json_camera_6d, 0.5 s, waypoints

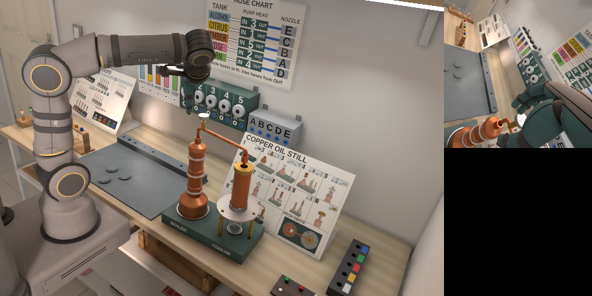R -90 -116 930, -11 85 51, -6 -52 86, 41, tips 13 12 104, 21 66 105, 5 66 106. Base. Camera 1590, 9 -87 -49
{"arm": {"position": [-0.090, -0.116, 0.930], "rotation": [-0.992, -0.067, -0.107, -0.057, -0.515, 0.855], "gripper": 0.041, "thumb": [0.013, 0.012, 0.104], "index": [0.021, 0.066, 0.105], "middle": [0.005, 0.066, 0.106]}, "base": [0.000, 0.000, 0.000]}

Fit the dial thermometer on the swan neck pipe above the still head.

{"arm": {"position": [-0.096, -0.113, 0.922], "rotation": [-0.991, -0.071, -0.110, -0.059, -0.512, 0.857], "gripper": 0.041, "thumb": [0.013, 0.012, 0.104], "index": [0.021, 0.066, 0.105], "middle": [0.005, 0.066, 0.105]}, "base": [0.000, 0.000, 0.000]}
